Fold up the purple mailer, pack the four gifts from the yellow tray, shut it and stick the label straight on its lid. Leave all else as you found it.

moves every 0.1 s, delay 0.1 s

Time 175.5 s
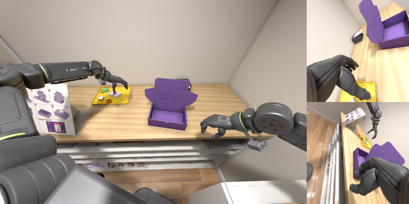C544 R562602305500600500421500561027t513520604i518559606m503559606r490559602l477561591e629558235 L449605382501600502421502439070t512502605i518420605m503420605r490420602l477421590e401541303

L464500482499493501500 B502504474
L465499480500493501500 B501503473
L466499480500493501500 B501504473
L466499479500493500500 B501504474
L467499479500493500500 B502504474
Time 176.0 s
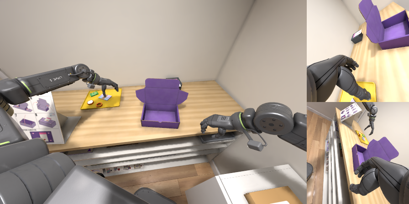C544 R562602305500600500421500561027t513520604i518559606m503559606r490559602l477561591e629558235 L435605375501600502427502432070t512502605i518420605m503420605r490420602l477421590e391550291

L467500479500493500500 B502503474
L468499478500494500500 B502504473
L468499477500493500500 B501504474
L468499476500493500500e495537472 B501504474
L468500476499493500500e498536474 B501503474
